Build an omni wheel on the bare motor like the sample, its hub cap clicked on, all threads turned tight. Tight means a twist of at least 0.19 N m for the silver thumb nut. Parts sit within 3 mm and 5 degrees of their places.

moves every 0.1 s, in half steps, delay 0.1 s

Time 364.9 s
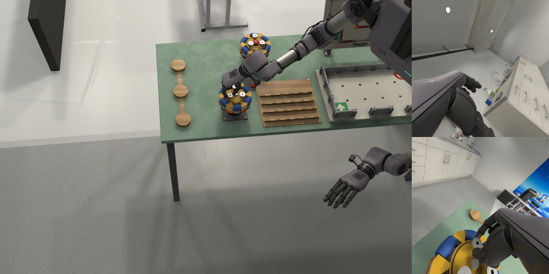C559 R531899547500600499401499486007t514531624i522562625m505545563r488543556l472541551e627851591 L619863405456565438564571530096t515512623i526395624m505394625r484394622l460398603e733857469

hold
Rt501499500
Ri500500499
Rt501498500i500502500
Rt501494500i500505500m500499503r500499502l500499502
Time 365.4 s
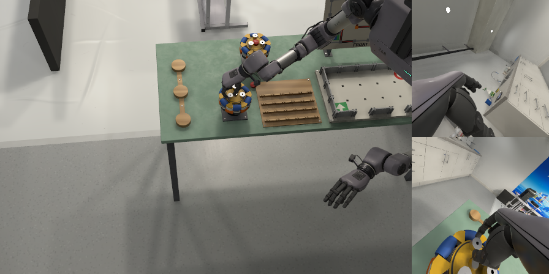C559 R531899547500600499401499486011t513529624i522564625m505545563r488543556l472541551e627851591 L619863405456565438564571530096t515512623i526395624m505394625r484394622l460398603e733857469

Rt502494500i501506500m500499507r500499505l500499504
Rt501497500i500503500m500499508r500499505l500499504
R500498500t500499500i500502500m500499507r500499506l500499505
R503478503t500496500i500504500m500500505r500499505
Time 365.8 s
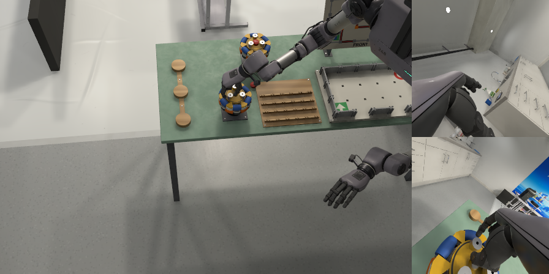C559 R531899547500600499401499486018t515523624i523570625m505543570r488541560l472539555e627851591 L619863405456565438564571530096t515512623i526395624m505394625r484394622l460398603e733857469

R507458510500498500500t500495500i500505500r500499505l500499503
R514458527498478499500l500499502
R525476541493456496500m500500501l500499502
R529488548489442493500
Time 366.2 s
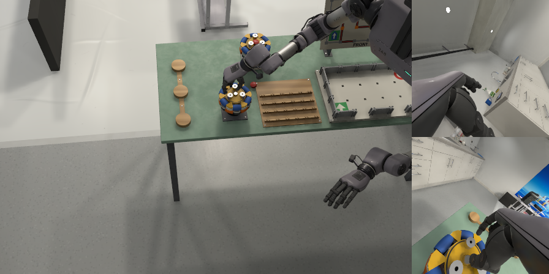C559 R533892550500600498403500476025t515519624i523574625m505543574r489540566l473538559e626847599 L619863404456565438564571530096t515512623i526395624m505394625r484394622l460398603e733857469

R528496544489436491500
R526502538488432489500
R524504539488434489500
R520506538490438488500
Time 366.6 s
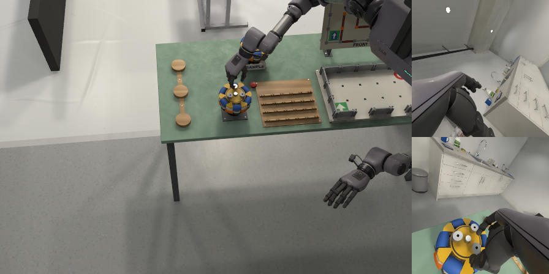C559 R539892559509599493423502436025t515519624i523574625m505543574r489540566l473538560e617822624 L619863405456565438564571530096t515512623i526395624m505394625r484394622l460398603e734857469

R519506536492438488500
R518504534494436487500
R520504534496436487500
R525506534496434487500
